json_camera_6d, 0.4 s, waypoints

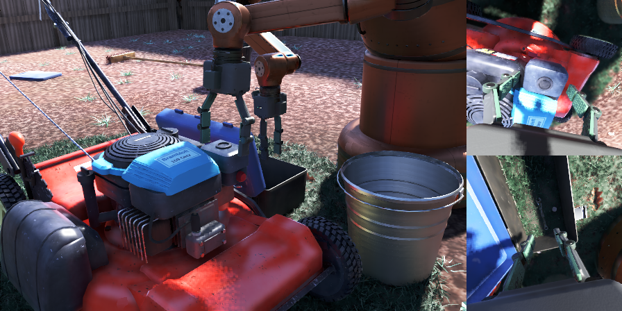R 121 -17 1375, 5 92 38, 70 -31 64, 50. L -22 -25 969, -5 96 29, 70 24 -67, 114. Camera 714, -5 -92 -38
{"right": {"position": [0.121, -0.017, 1.375], "rotation": [-0.709, -0.235, 0.665, 0.703, -0.305, 0.642], "gripper": 0.050}, "left": {"position": [-0.022, -0.025, 0.969], "rotation": [0.711, -0.168, 0.683, 0.702, 0.240, -0.671], "gripper": 0.114}}

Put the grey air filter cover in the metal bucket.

{"right": {"position": [0.122, -0.017, 1.375], "rotation": [-0.709, -0.235, 0.665, 0.703, -0.304, 0.643], "gripper": 0.050}, "left": {"position": [-0.021, -0.024, 0.968], "rotation": [0.710, -0.168, 0.684, 0.702, 0.240, -0.670], "gripper": 0.074}}
